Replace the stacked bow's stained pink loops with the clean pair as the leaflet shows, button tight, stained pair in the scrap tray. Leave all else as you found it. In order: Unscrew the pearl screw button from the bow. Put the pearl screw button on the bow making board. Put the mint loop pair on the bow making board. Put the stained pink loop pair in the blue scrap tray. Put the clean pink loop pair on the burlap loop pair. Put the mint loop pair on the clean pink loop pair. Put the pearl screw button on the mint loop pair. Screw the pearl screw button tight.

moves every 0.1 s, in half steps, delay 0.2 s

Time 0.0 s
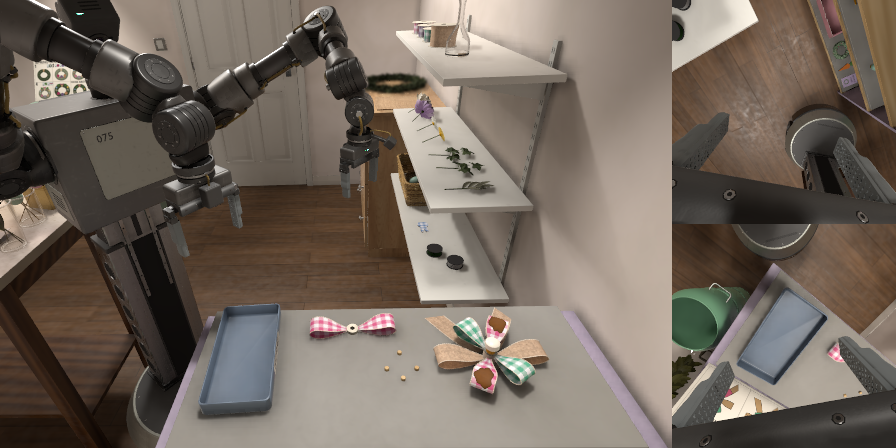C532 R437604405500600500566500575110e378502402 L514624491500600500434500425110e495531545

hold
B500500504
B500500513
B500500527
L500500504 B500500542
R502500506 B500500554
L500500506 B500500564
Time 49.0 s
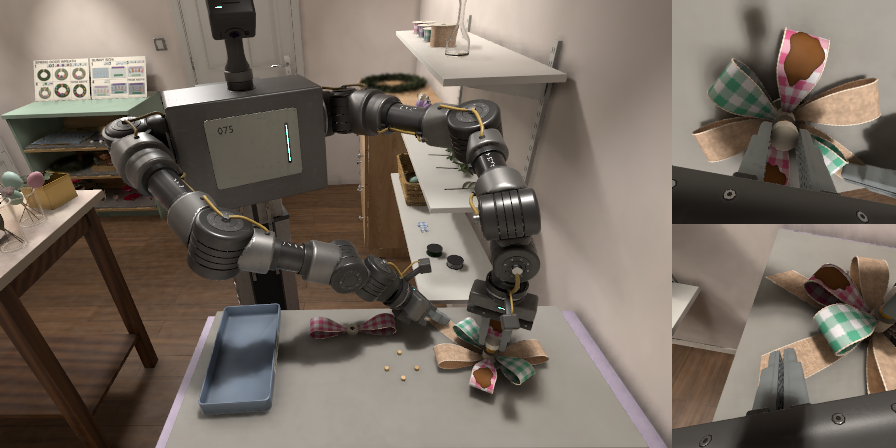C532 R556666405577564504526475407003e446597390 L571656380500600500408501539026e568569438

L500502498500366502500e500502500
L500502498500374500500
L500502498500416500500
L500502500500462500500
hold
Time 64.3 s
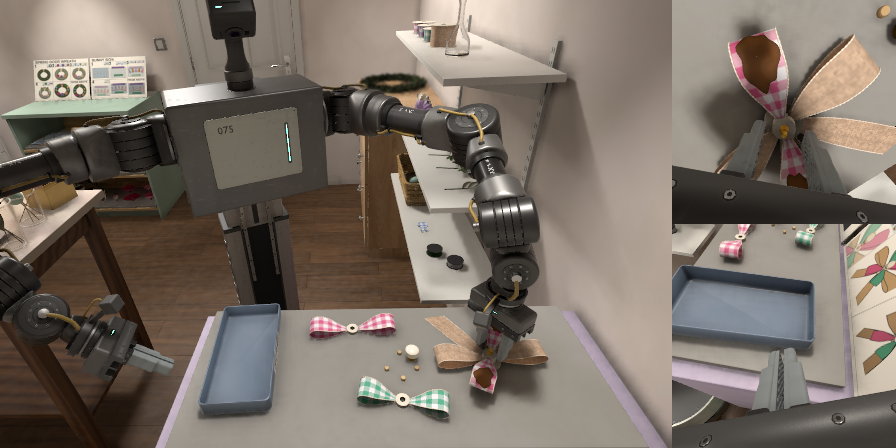C532 R419648366577564504526475407003e317575394 L571663379500600500448500585039e568572437

hold
hold
L500500502500498500480
hold
hold
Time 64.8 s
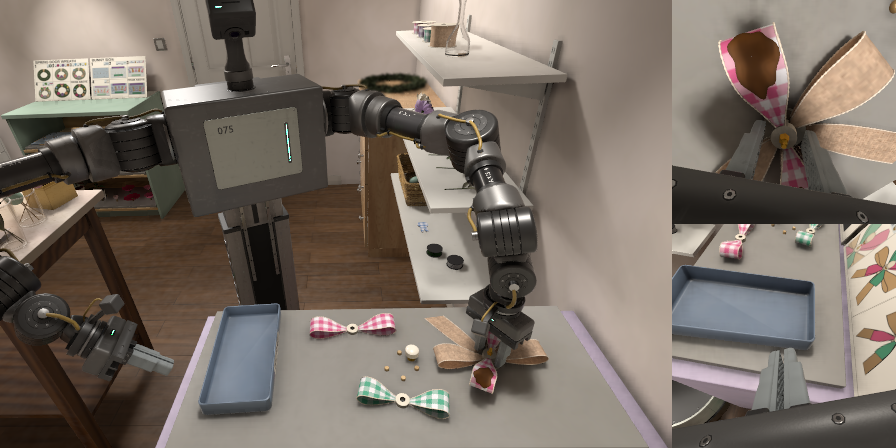C532 R419648366577564504526475407003e317575394 L571665379500600500447500585039e568574437

hold
L500500500500502500492
hold
hold
L500500500500500500504
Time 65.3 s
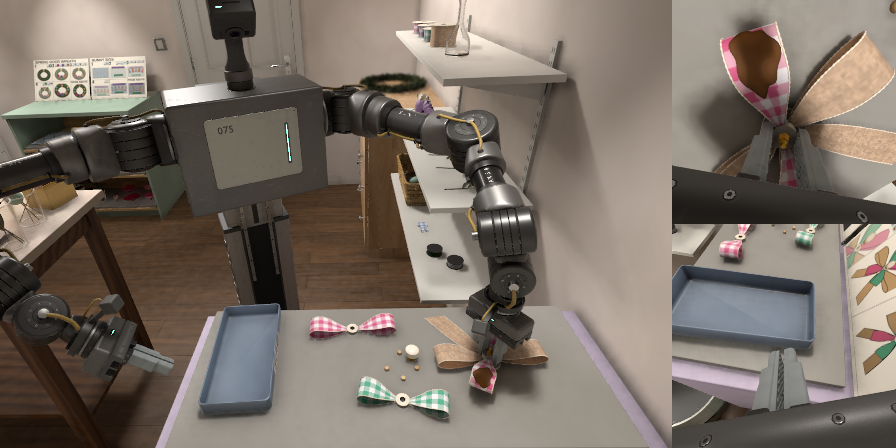C532 R419648366577564504526475407003e317575394 L571665379500600500448500585023e568574437

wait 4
L500484500
L500470500
L500452500
L498450502
L486448500502498500500
L466456502502496500500e494458500
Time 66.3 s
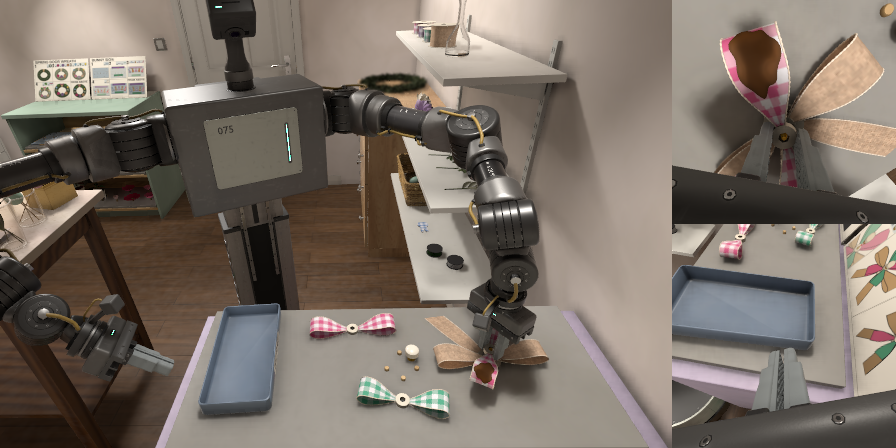C532 R419648366577564504526475407003e317575394 L571659379500600500448500585023e568569438

L428470504500490500500e490462496
L394486508500486500500e488474494
L368496510500484500500e476480484
L360498510500482500500e464482474
L356500510500482500500
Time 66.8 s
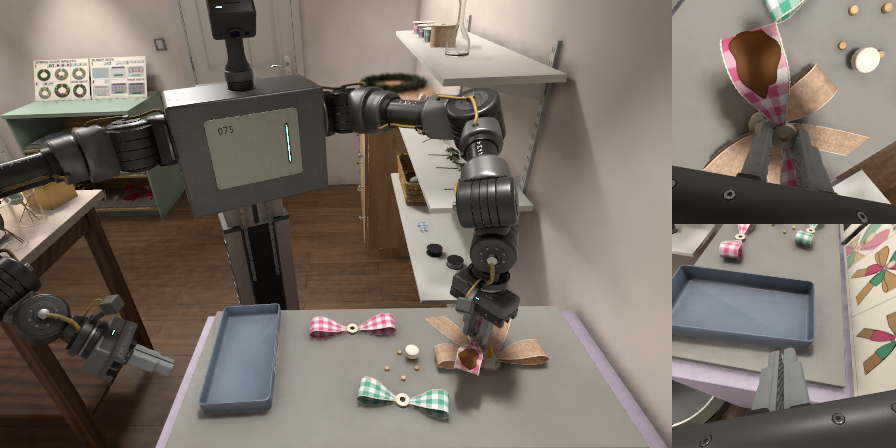C532 R419648366577564504526475407003e317575394 L555651380500600500442500581023e566562437

L354500510502482502500e446494462
L354500510502482502500e434490458
L356500510500482502500e426494456
L356500510500482500500e424500458
L356500510500482500500e410492458
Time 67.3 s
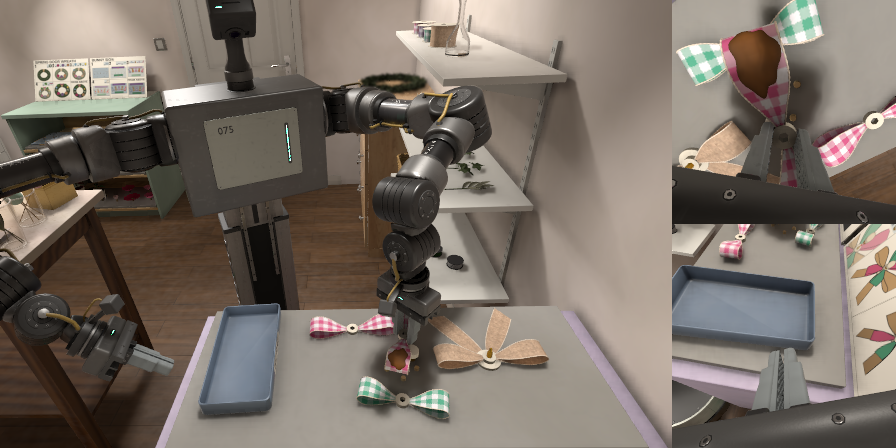C532 R419648366577564504526475407003e317575394 L521651383500600500430500572023e552559427

L356500510500482500500e402490460
L356500510500482502500e400498464
L356498510500482502500e396508468
L356500510500482500500
L362500510500482500500
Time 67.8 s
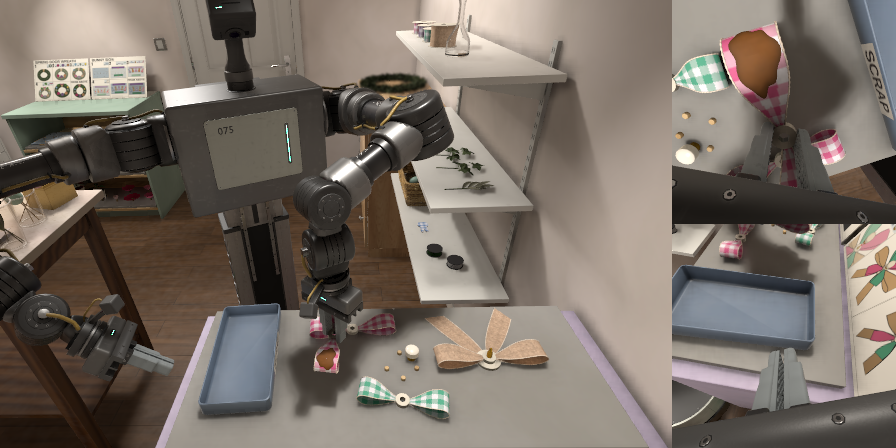C532 R419648366577564504526475407003e317575394 L486651385500600500420500560023e529559418

L368500508500484500500
L390504508500486502500
L414512506500490502500
L448536504498492500500
L470560502e466540496
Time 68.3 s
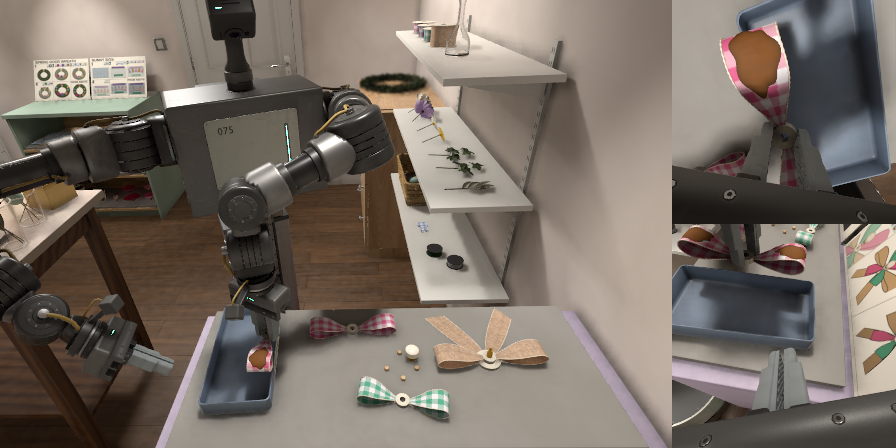C532 R418648366577564504526475407003e317575394 L455651387500600501413500549023e504563415

L490568502e478540498
L498560500
L500544500
L500526500
L500512500
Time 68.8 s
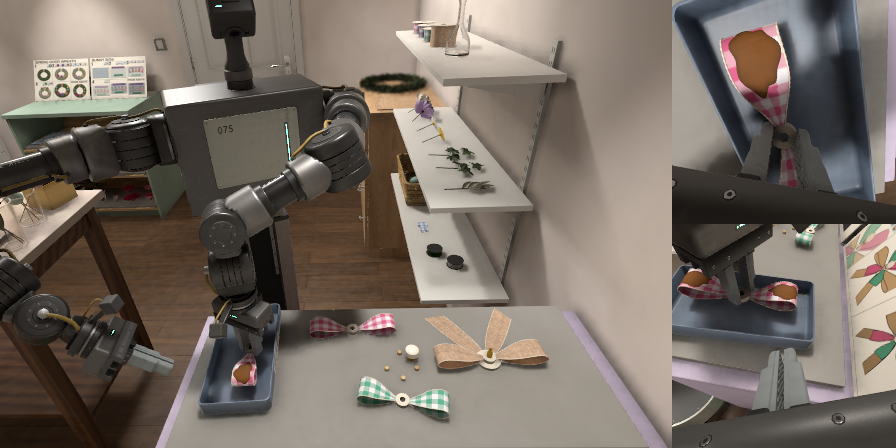C532 R419648366577564504526475407003e317575394 L450665387500600500412500547023e499572414

hold
hold
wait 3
L502498502
hold
hold
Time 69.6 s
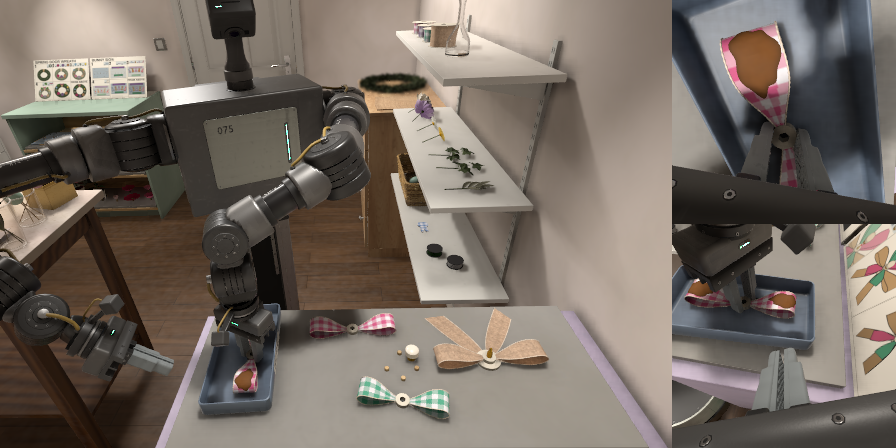C532 R419648366577564504526475407003e317575394 L450667387500600500412500547023e499573414

hold
L502500500500500500515
hold
hold
hold
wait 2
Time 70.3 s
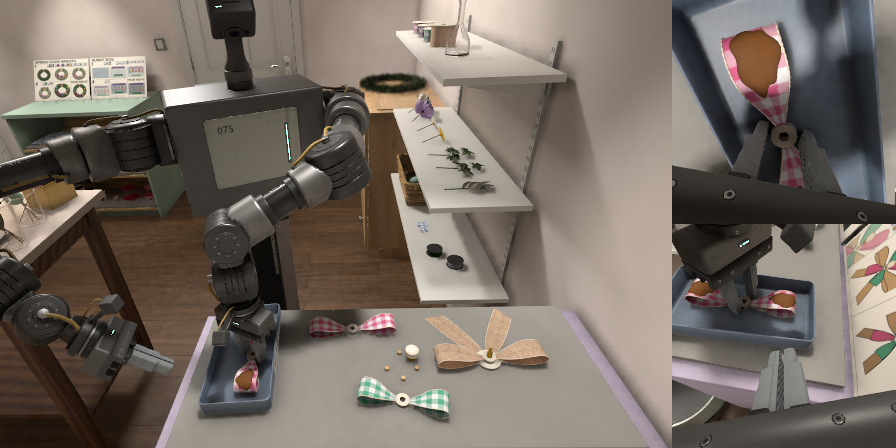C532 R419648366577564504526475407003e317575394 L450667387500600500412500547038e499573414

L500490500
L500474500
L500454500
L502438502
L518436506500514500500
L544446514500538500500
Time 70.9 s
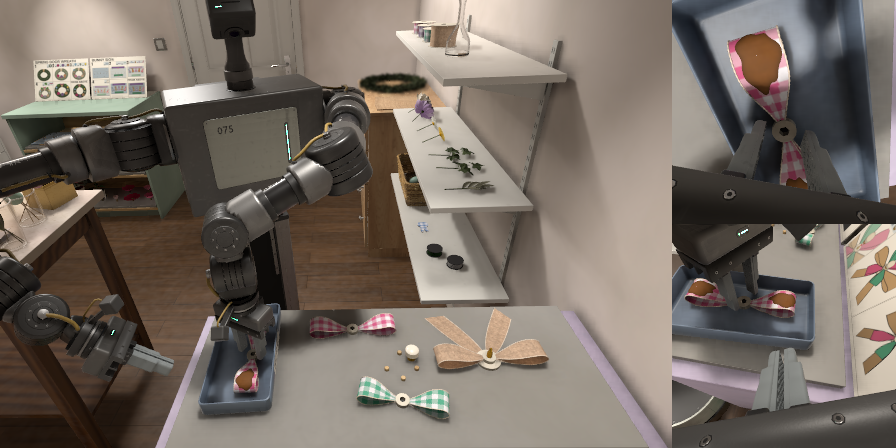C532 R419648366577564504526475407003e317575394 L450661387500600500412500547038e500568414

L580466524502568500500
L608484532502592500500e606452514
L630496538502608500503e618454522
L636500542500614500500e620458530
L632500542500612500500e616464536
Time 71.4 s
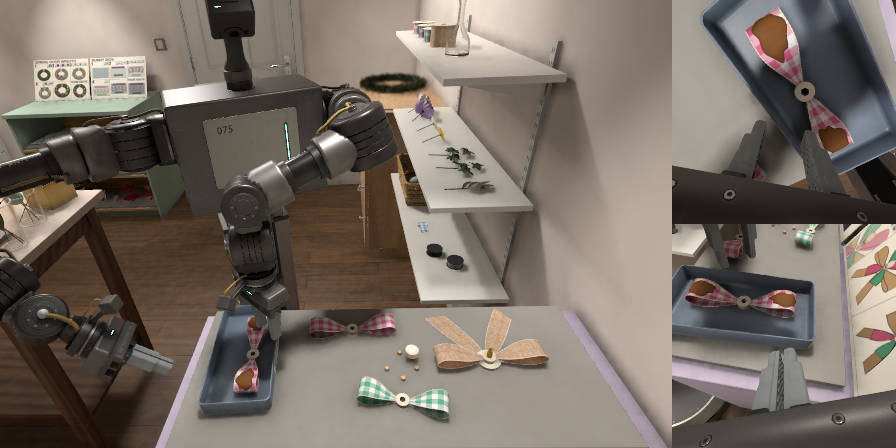C532 R419648366577564504526475407003e317575394 L463652391500600500436500577038e514559415

L628500540500610500500e610466542
L614502536502600500500
L596504530502586500500
L566510520502560500500
L536518510500530500500
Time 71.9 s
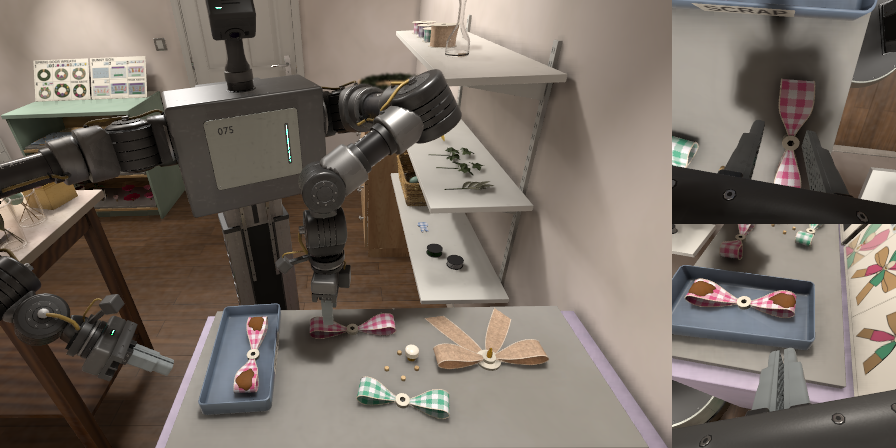C532 R419648366577564504526475407003e317575394 L496652401500600500529500596041e544550426

L512520504500510498500
hold
hold
L500500500
hold
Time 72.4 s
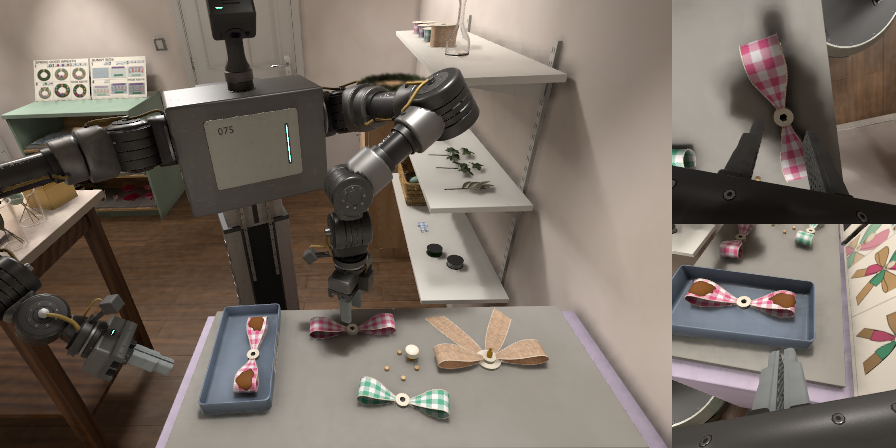C532 R419648366577564504526475407003e317575394 L503655403500600500547500588041e548551427

L502502500
L502516500
L502530500
L500550500
L500558500
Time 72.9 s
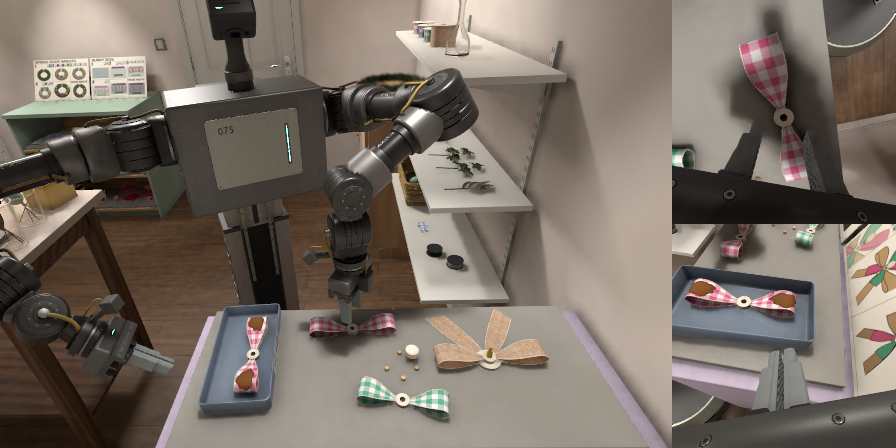C532 R419648366577564504526475407003e317575394 L503657403500600500547500588041e548554426

L500550500e496536490
L502534500e496518494
Le500508498
L500506502
hold
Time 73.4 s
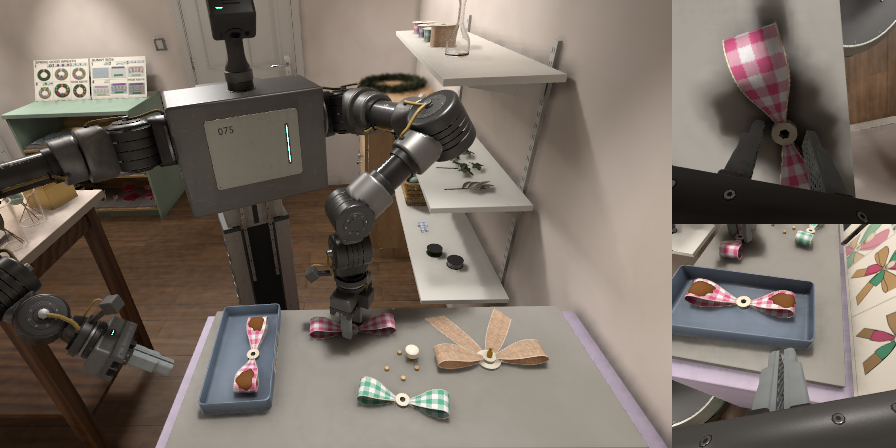C532 R419648366577564504526475407003e317575394 L503668403500600500547500588041e547561424

L500500502500500500477
hold
hold
L500500500
hold
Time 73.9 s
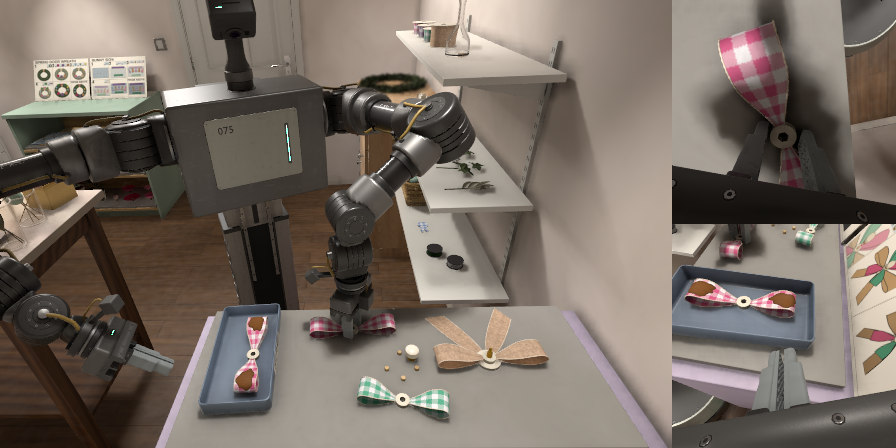C532 R419648366577564504526475407003e317575394 L503668403500600500547500588025e547561424

hold
L500484500500500500493
L500466500
L500444500
L504434500500498500504
L518432494500492500500e516446522
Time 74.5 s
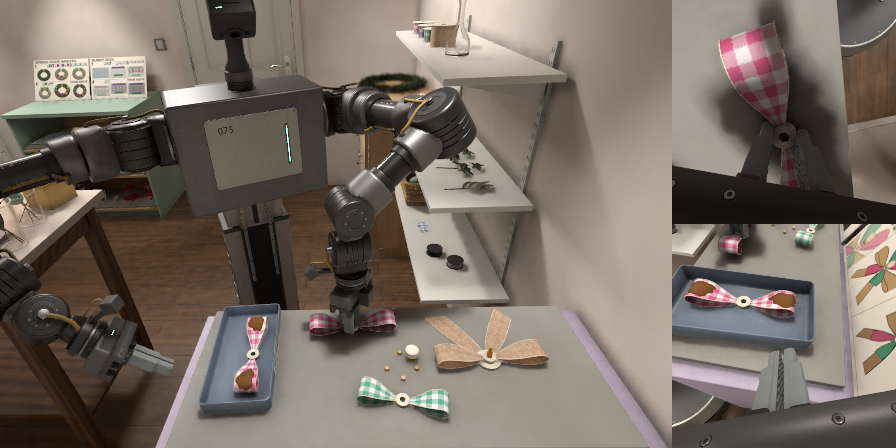C532 R419648366577564504526475407003e317575394 L503664403500600500547500588023e547559425

L540444488500482502500e526454528
L576466474500466500500
L608486464500450500500
L628498458500442500500
L634502456500438500500
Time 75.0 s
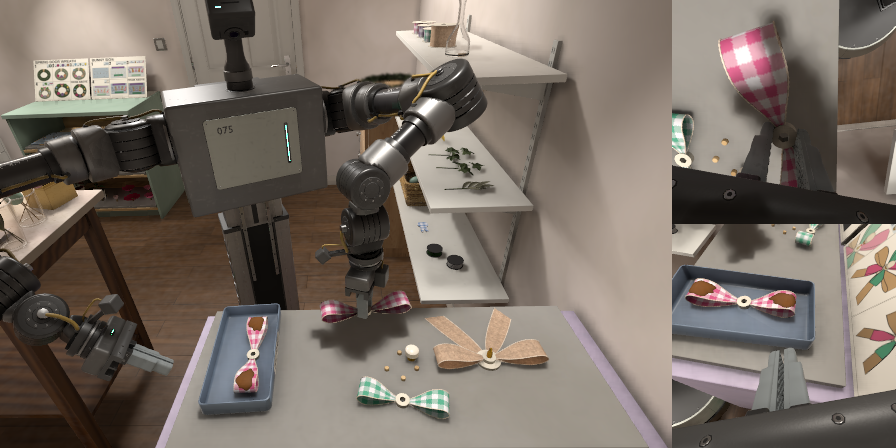C532 R418648366577564504526475407003e317575394 L516651399500600500528500596023e556549432

L634502456500438500500
L632500456500438500500
L632500456500438498500
L626500456500442498500e522530512
L614500462500448498500
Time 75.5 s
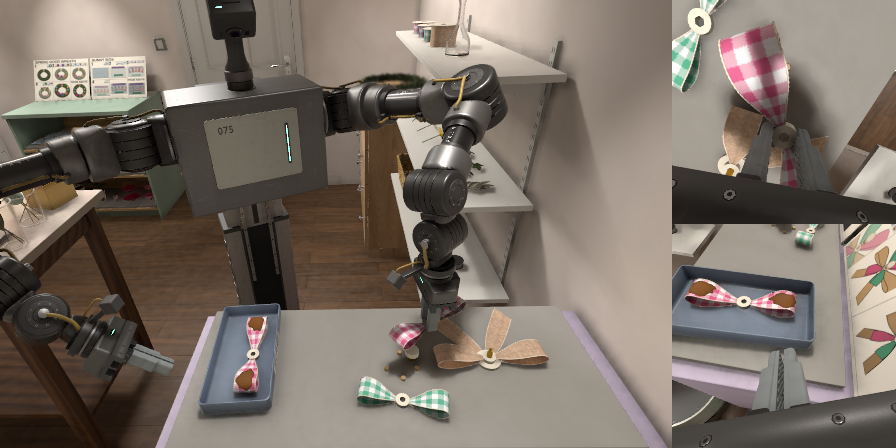C532 R419648366577564504526475407003e317575394 L545652389499600500482499598023e566553439

L592500470500458500500
L564500478500470498500
L538500486498482498500
L518498492498490498500
hold
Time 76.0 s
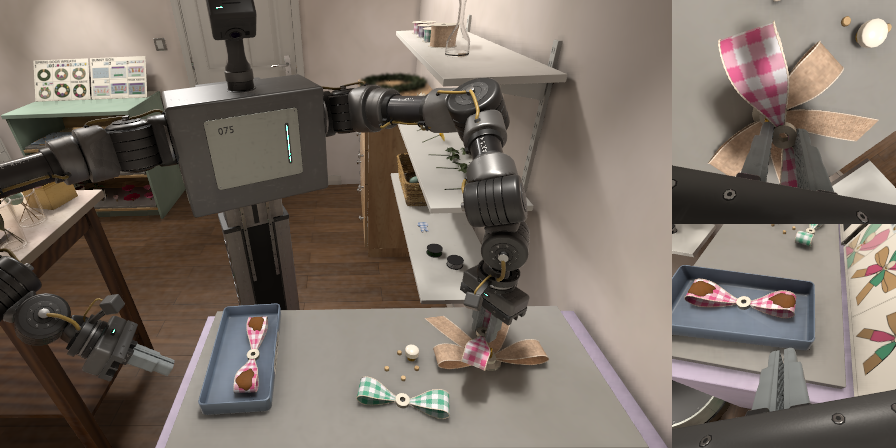C532 R419648366577564504526475407003e317575394 L568652382500600500447499585023e568559439

L502500500500500500500
hold
hold
L504512494
L510524490
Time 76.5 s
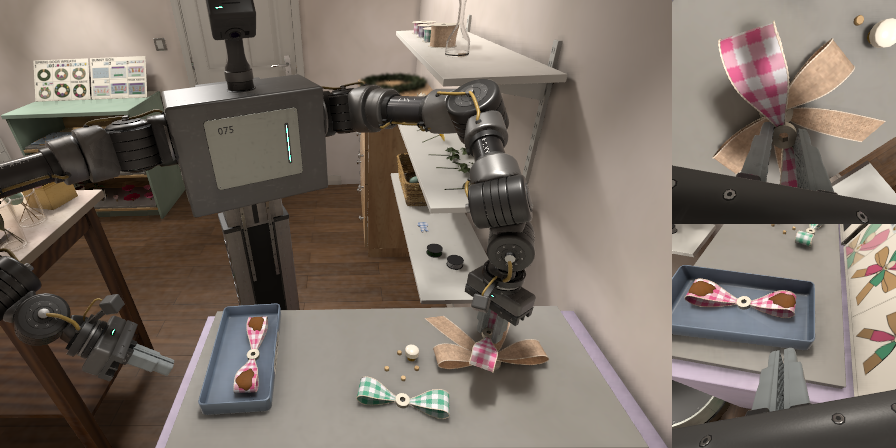C532 R419648366577564504526475407003e317575394 L569652381500600500446500584023e568560439

L512534490
L510536492
L504532498
L500526500
L500522500
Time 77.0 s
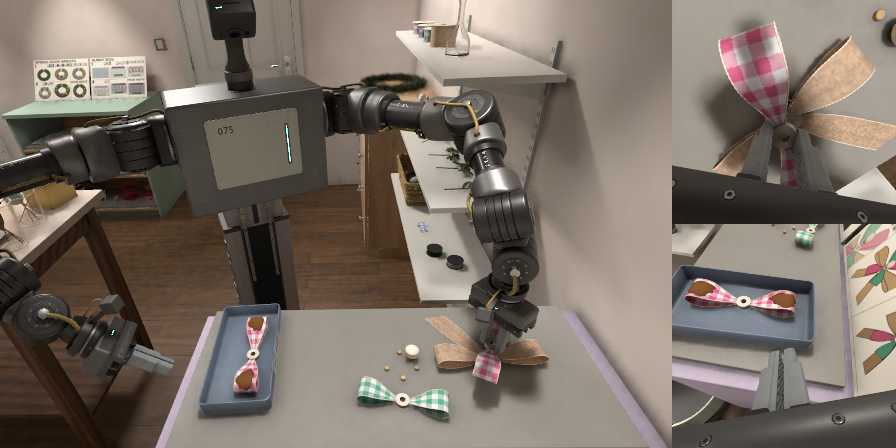C532 R419648366577564504526475407003e317575394 L571658379500600500446500584023e567564437

L500522500e500526498
L500522500
L500520502
L500512500
hold
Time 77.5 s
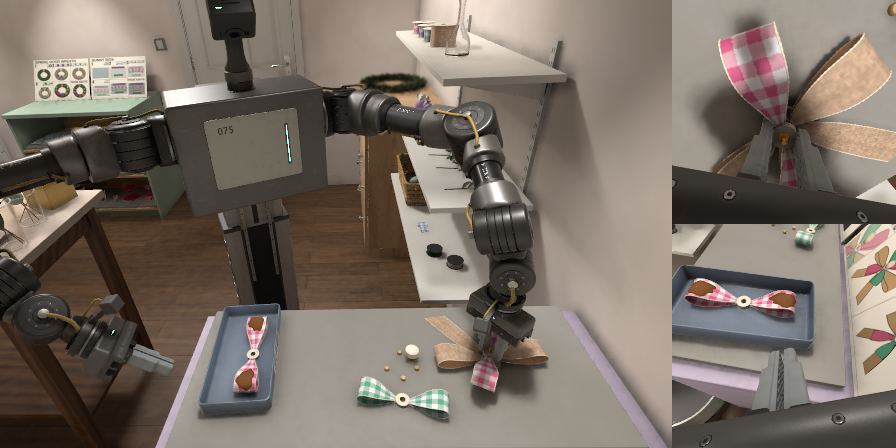C532 R419648366577564504526475407003e317575394 L571664380500600500446500584023e567570436

hold
hold
hold
L500500500500500500515
hold
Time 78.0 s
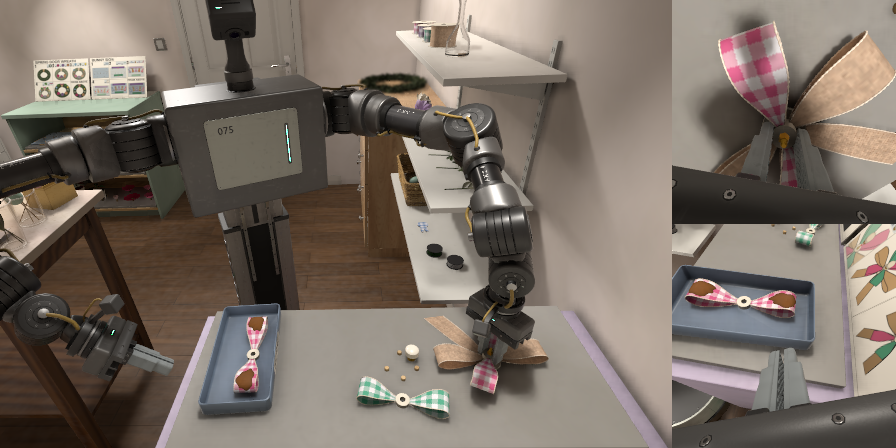C532 R419648366577564504526475407003e317575394 L571665380500600500446500584023e567570436

hold
hold
L500492500
L500478500
L500460500
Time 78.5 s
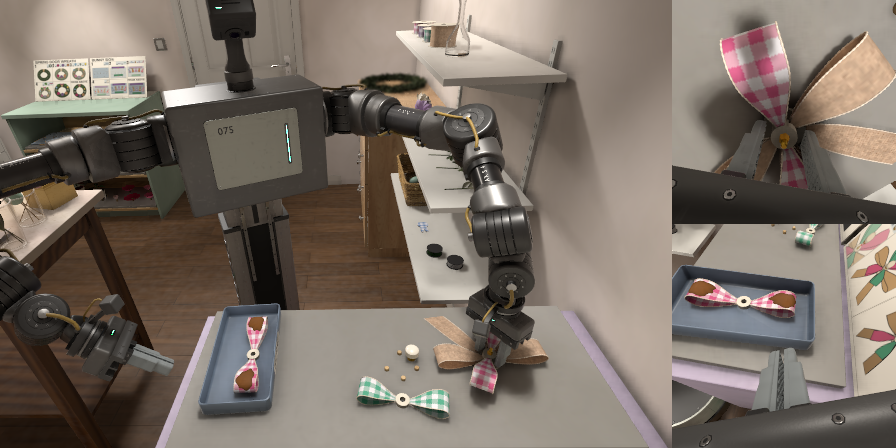C532 R419648366577564504526475407003e317575394 L571664379500600500446500584038e567570436

L496444500
L480442492500514500500
L454454480500538500500
L424474466502564500500
L398490454502584500500
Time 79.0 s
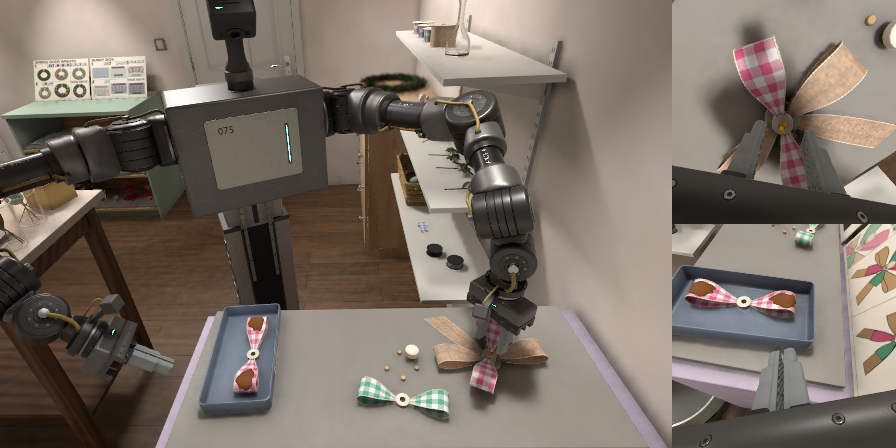C532 R419648366577564504526475407003e317575394 L567653378500600500455500589038e566563436

L384498446500594500503
L378500446500598500500
L382498448500596500500
L390500452500590500500e408508456
L406502458498578502500e418514464
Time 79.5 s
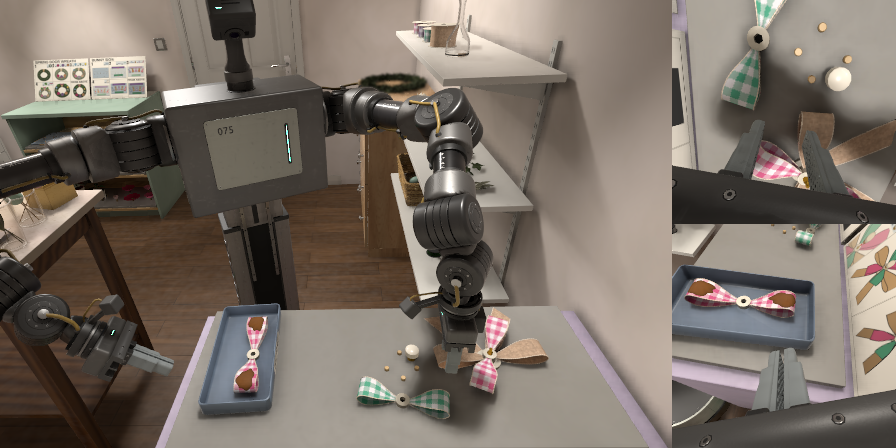C532 R419648366577564504526475407003e317575394 L541652366500600501528499596041e546560424

L424508466500562502500e436516474
L452512478500542500500e452516482
L474520488e474524488
L492518496
hold
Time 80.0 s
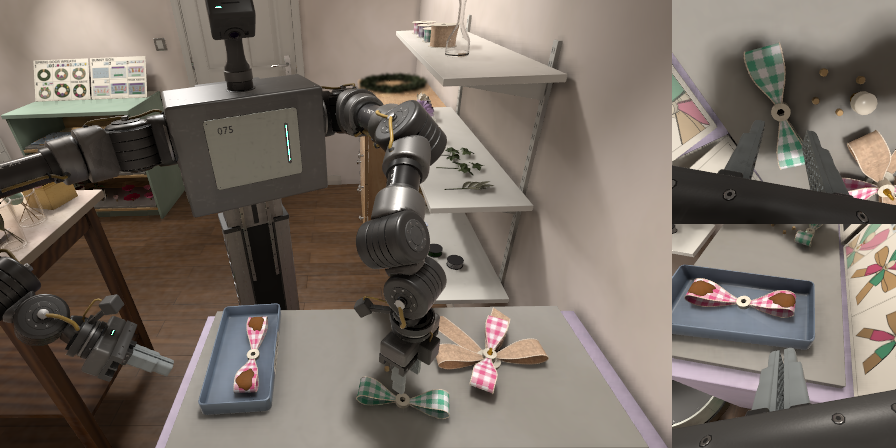C532 R419648366577564504526475407003e317575394 L524654359500600501568499573041e531564418

hold
hold
hold
L500514502
L500532502
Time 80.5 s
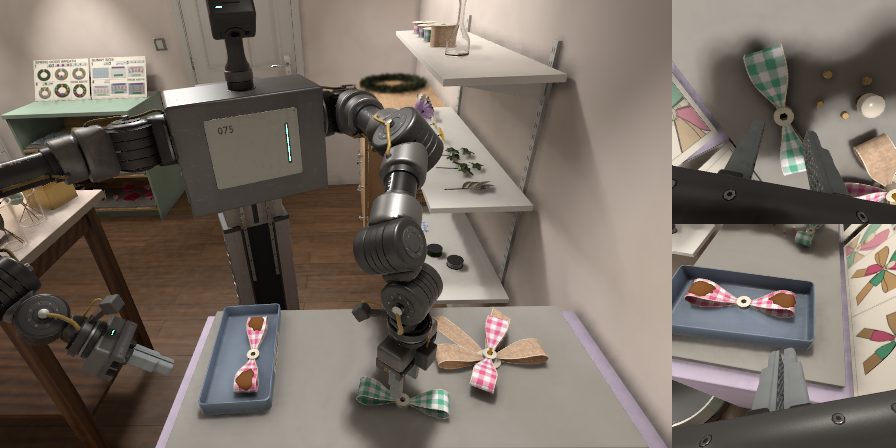C532 R419648366577564504526475407003e317575394 L524655359500600501568500573041e530565418

L500552502
L498558500498502500500
L500550500
L500532500e500534498
L500514500e498520502
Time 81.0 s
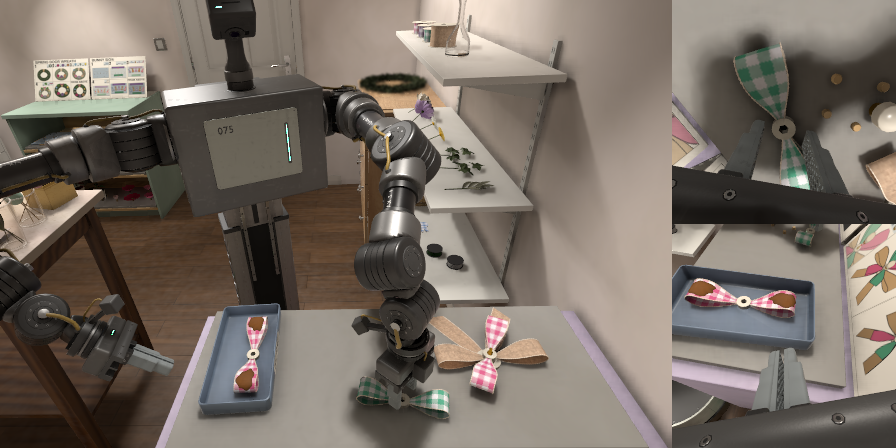C532 R419648366577564504526475407003e317575394 L524666359500600500569500573041e530573417

hold
hold
L500500500500500500478
hold
hold
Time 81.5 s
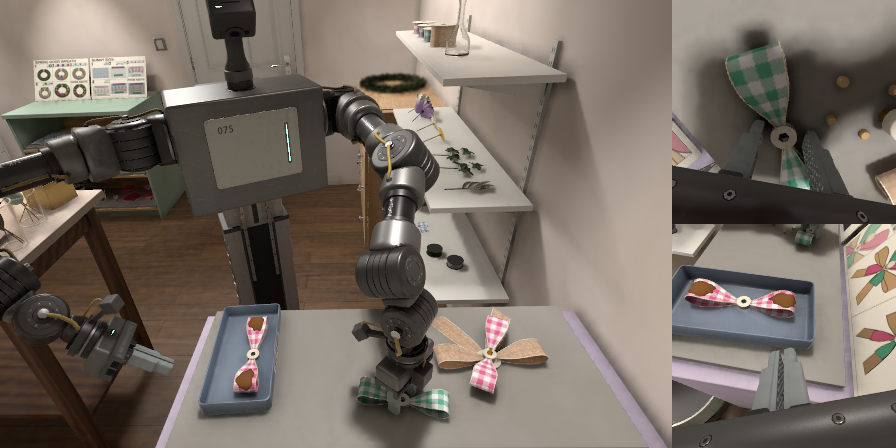C532 R419648366577564504526475407003e317575394 L524668359500600500569500573041e530575417

hold
L500500500500500500492
hold
hold
L500500502500500500504
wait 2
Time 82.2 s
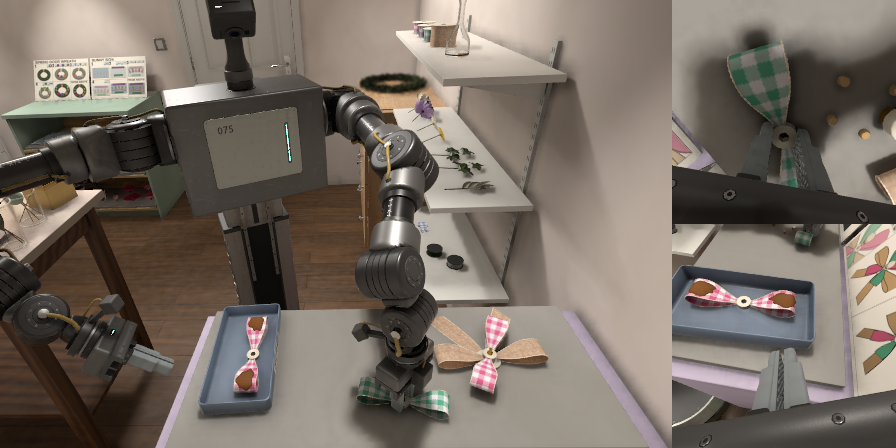C532 R419648366577564504526475407003e317575394 L524668359500600500569500573023e530575417

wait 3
L500484500
L500468500
L502444500
L504434502
L516432508500506500500
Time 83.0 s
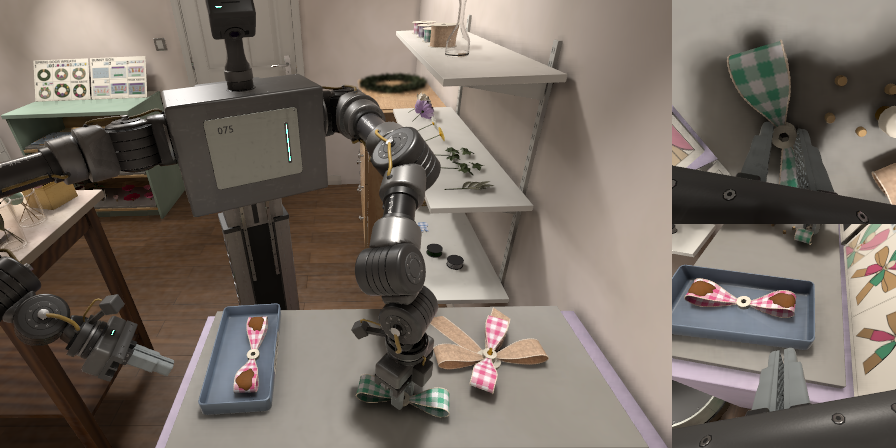C532 R419648366577564504526475407003e317575394 L524664359500600500569500573023e531571417

L534444516502514502500
L570466530502530502500
L602484544500544500500
L622498554500554500500
L628500556500556500500e596488552
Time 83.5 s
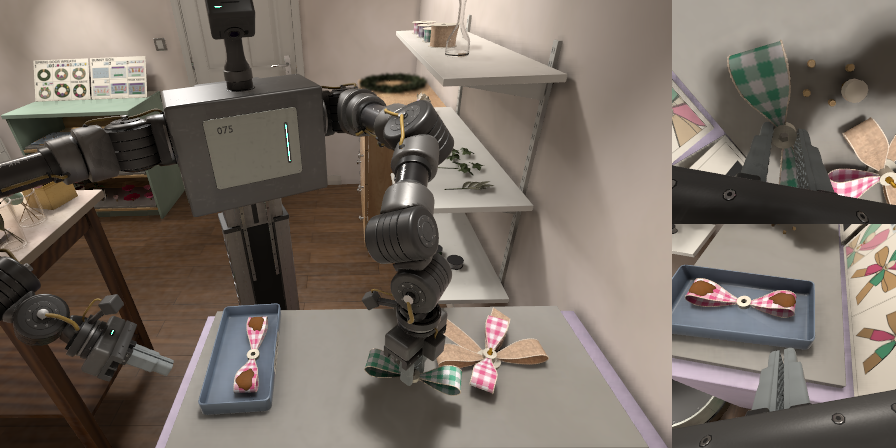C532 R418648366577564504526475407003e317575394 L533652362500600500578500563023e542561422

L626500556500556502500e588498552
L620500552500554500500e582504554
L606500546500548500500e566508546
L586500538500538498500
L560500528500528500500
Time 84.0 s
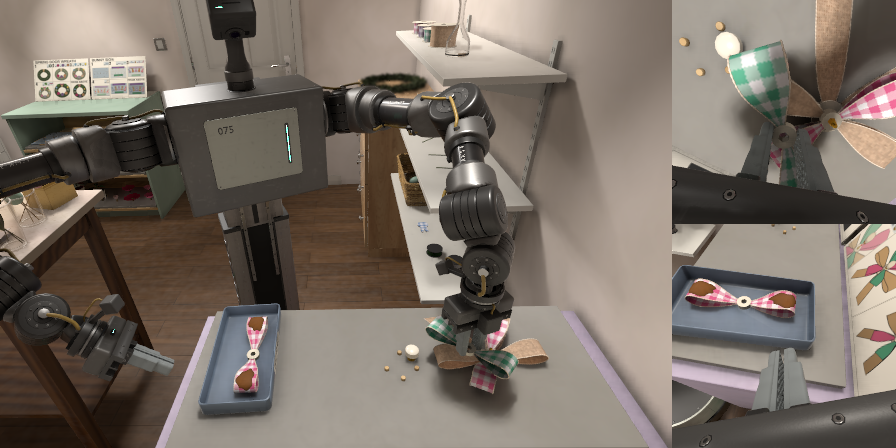C532 R419648366577564504526475407003e317575394 L562652375500600500598500522023e563560435

L538498518500518500500
L518498508
L506498502500502498500
L500500500
hold
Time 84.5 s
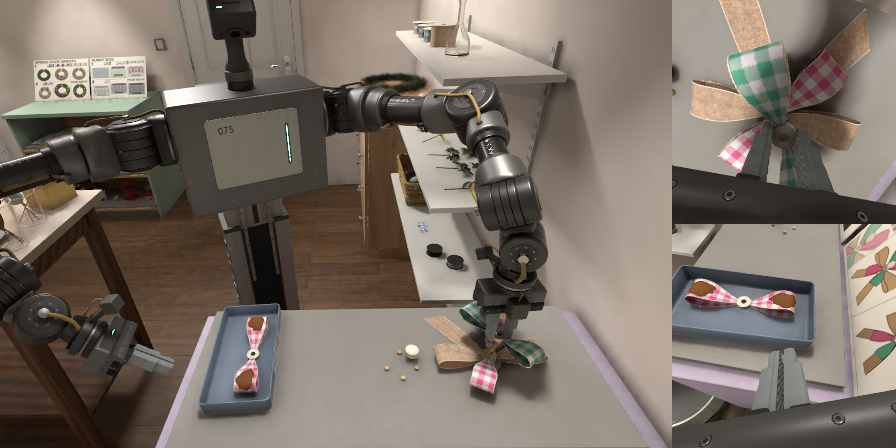C532 R419648366577564504526475407003e317575394 L573651380499600500600501505023e568559439

hold
L492514498500498502500
L484526496500496502500
L484536496500496500500
L490534496
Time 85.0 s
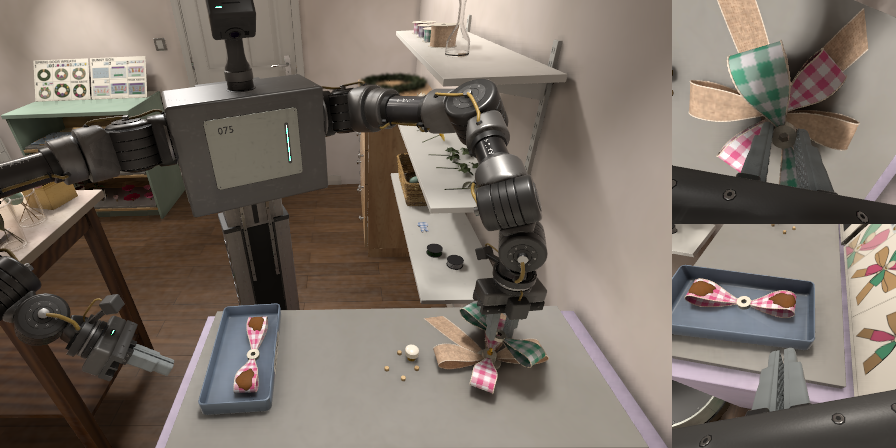C532 R419648366577564504526475407003e317575394 L573653380500600500600500506023e567561438

L496532498
L498528500
L500522500
L500520502
hold
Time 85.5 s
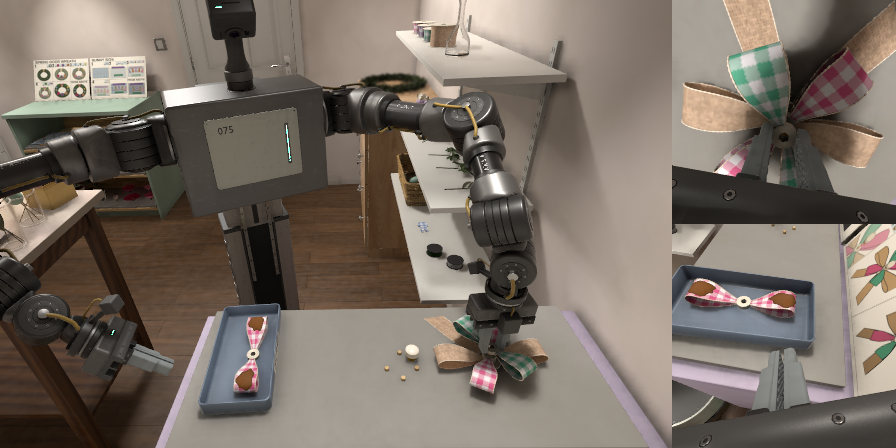C532 R419648366577564504526475407003e317575394 L571661380500600500600500507023e567566436

hold
hold
L502502500500500500515
hold
hold
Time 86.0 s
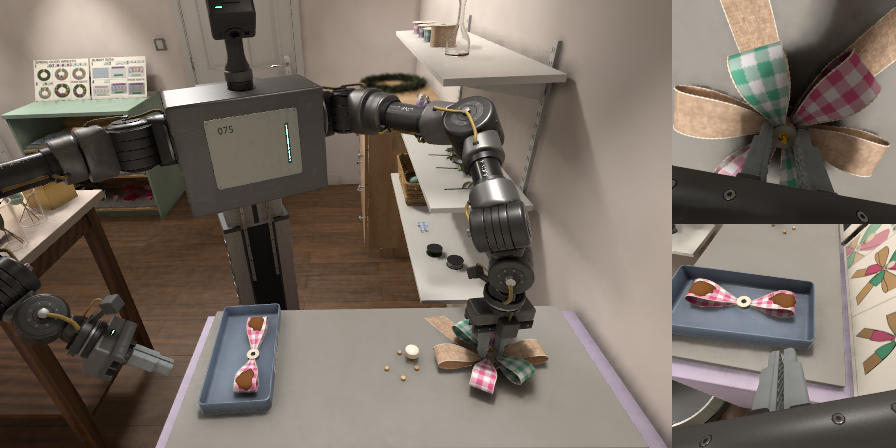C532 R419648366577564504526475407003e317575394 L571663380500600500600500507024e567567436

hold
L498490500
L498476500
L494458500500494500500
L486446502500486500500
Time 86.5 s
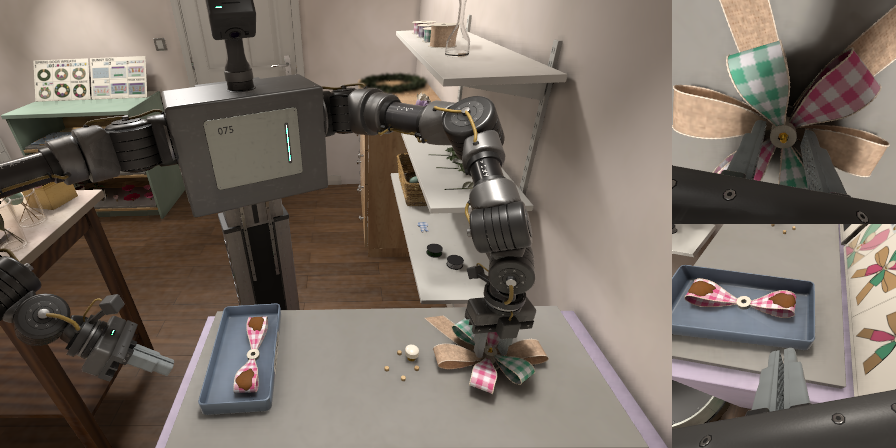C532 R419648366577564504526475407003e317575394 L571662380500600500600500507038e566567436

L466450504500462500503
L442468506500430500500
L420488510502404502504
L412498510502392502500e496512494
L408500508502390500500e486502488
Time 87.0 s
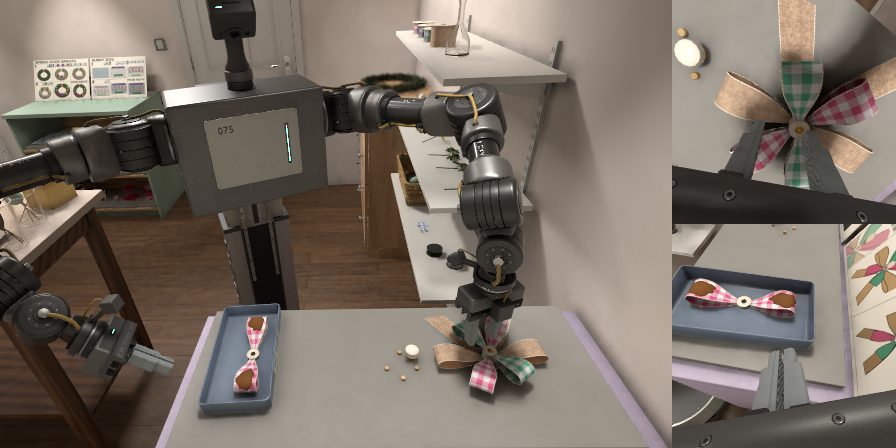C532 R419648366577564504526475407003e317575394 L561652381500600500589500546042e568562438

L406498508500390500500e480494484
L408498510500392500504e474486482
L414498510500398500500e472490480
L432502508502416500500e476498482
L454506504500444502500e482500486
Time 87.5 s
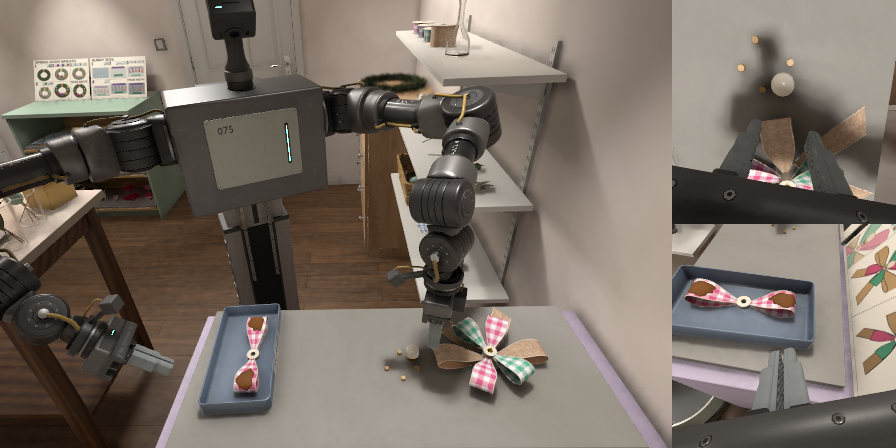C532 R419648366577564504526475407003e317575394 L539652383501600500520500598046e563561434

L478508502500470502500e488496492
L492506502
hold
hold
hold
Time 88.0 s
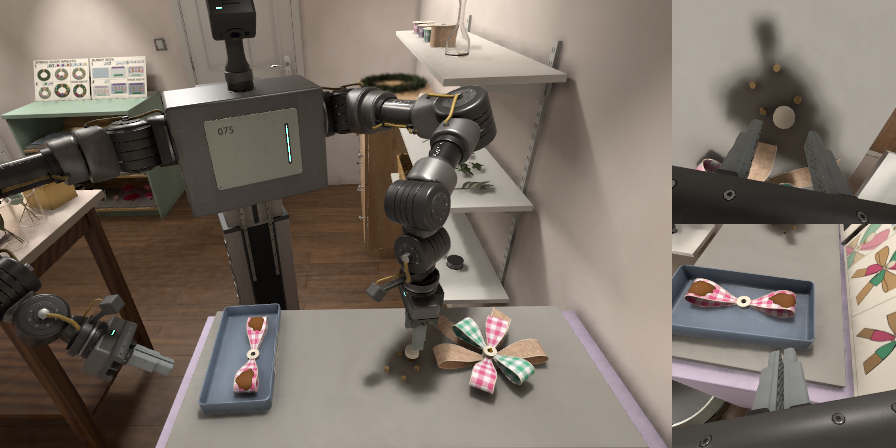C532 R419648366577564504526475407003e317575394 L533653383500600500493500600046e560560433

L500514500
L500530500
L500548500
L500554500
L500548502
L500534500
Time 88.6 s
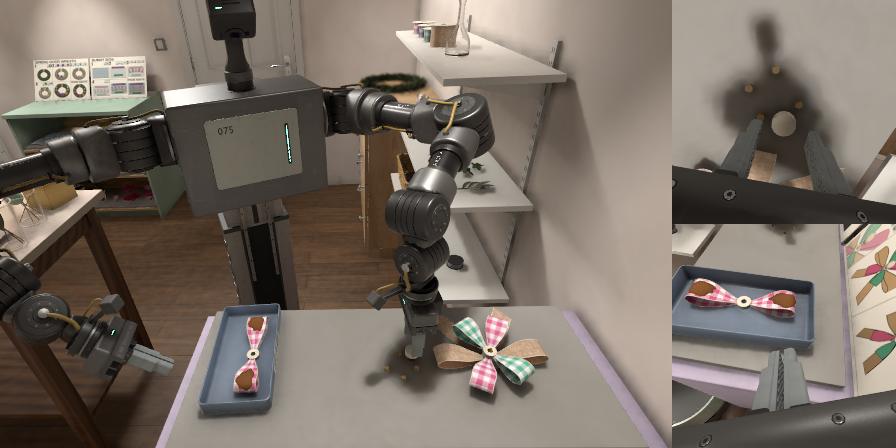C532 R419648366577564504526475407003e317575394 L533661383500600500493500600046e560566432

L500516500
hold
hold
L500500500500498500476
L500500500
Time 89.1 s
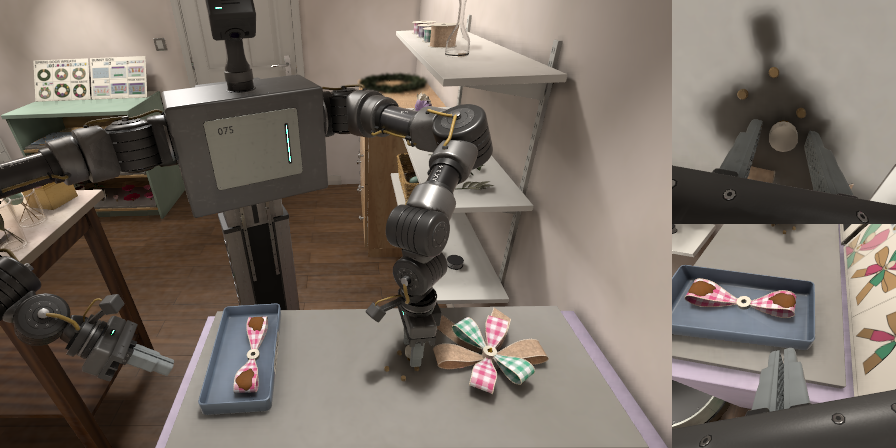C532 R419648366577564504526475407003e317575394 L533665383500600500493500600046e560569431

hold
hold
hold
L500500500500502500493
hold
hold
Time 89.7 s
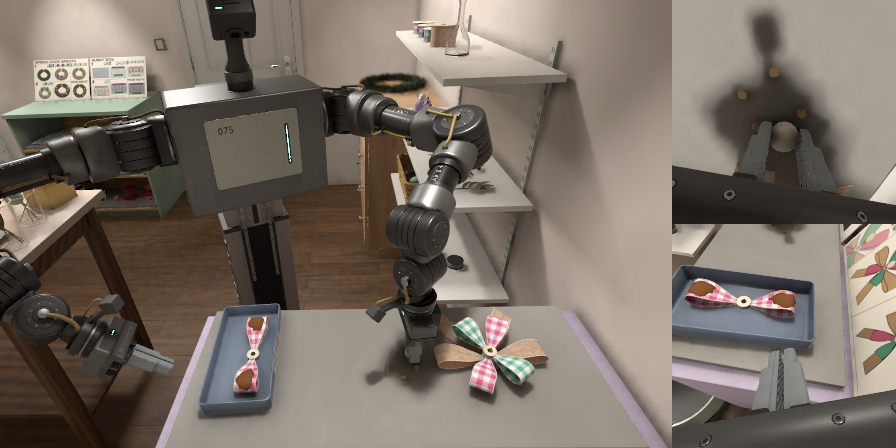C532 R419648366577564504526475407003e317575394 L533665383500600500492500600026e560569431

R516500504 L500484500
R536500510 L500466500
R574502522 L500444500
R604502532e570500438 L504434500500496500500
R630504540e596504424 L514436500502482500500
